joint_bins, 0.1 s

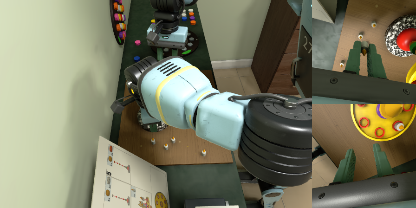R joints 114 24 -90 89 -83 87 -11, 515 -72 1068, 4 10 -99, 97 -24 1, 32. L joints 118 17 -113 74 107 -74 -120, 563 107 981, -1 -1 -100, 14 -99 1, 13. Torso joints 476. Base. Camera 498 485 1535, 8 -64 -77, -100 -3 -8

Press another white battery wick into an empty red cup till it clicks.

125 126 126 139 123 121 149 74 131 119 131 114 133 120 138 0 128 128 128 128
